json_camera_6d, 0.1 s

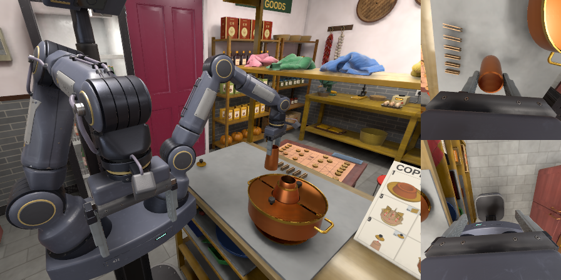R -122 156 361, 1 92 40, -79 24 -56, 110. L 291 48 954, 0 92 40, -73 28 -62, 53. Base. Camera 1458, -1 -92 -40
{"right": {"position": [-0.122, 0.156, 0.361], "rotation": [0.608, 0.311, -0.730, -0.794, 0.245, -0.557], "gripper": 0.110}, "left": {"position": [0.291, 0.048, 0.954], "rotation": [0.683, 0.290, -0.671, -0.731, 0.277, -0.624], "gripper": 0.053}, "base": [0.000, 0.000, 0.000]}

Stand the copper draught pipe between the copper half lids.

{"right": {"position": [-0.122, 0.156, 0.361], "rotation": [0.608, 0.310, -0.731, -0.794, 0.246, -0.556], "gripper": 0.110}, "left": {"position": [0.277, 0.033, 0.903], "rotation": [0.683, 0.289, -0.671, -0.731, 0.274, -0.626], "gripper": 0.040}, "base": [0.000, 0.000, 0.000]}
